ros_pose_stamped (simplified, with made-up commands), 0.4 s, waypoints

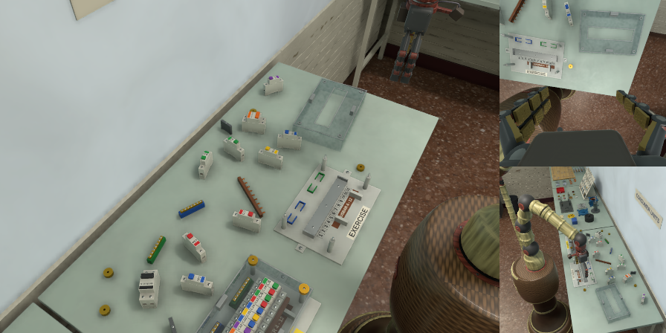R 326 -379 351, 0 0 -100, 0 -100 0, 132. Base. Camera 390 632 975, 23 -63 -74, -94 -34 0
pose: {position: {x: 0.3263, y: -0.3786, z: 0.3506}, orientation: {x: -1.000, y: 0.000, z: 0.000, w: 0.001}}
gripper: {position: 0.1320}
base: {forward: 0.0000, left: 0.0000, turn_left: 0.000}

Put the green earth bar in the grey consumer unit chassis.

pose: {position: {x: 0.3260, y: -0.3774, z: 0.2683}, orientation: {x: -1.000, y: 0.000, z: 0.001, w: 0.001}}
base: {forward: -0.0001, left: -0.0001, turn_left: 0.000}
